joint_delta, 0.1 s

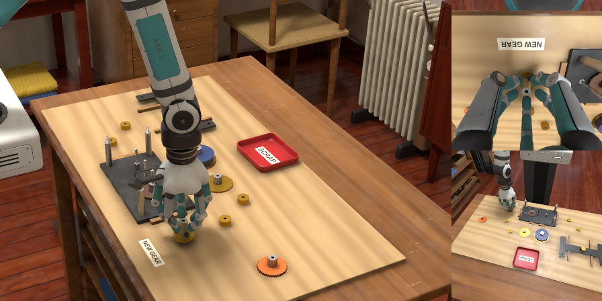R joints 19 36 129 -1 15 -54, 424 -126 821, 0 0 -100, 81 58 0, 31, tips 0 -24 147, 23 -7 147, 14 19 146, -14 19 147, -22 -8 147. Torso joints 724. Base. Camera -70 -1248 1748, 39 75 -53, 89 -46 1

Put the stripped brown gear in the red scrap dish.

R498463511501527501499t500500500i499500500m500500500r501499500l500500500 B500500500
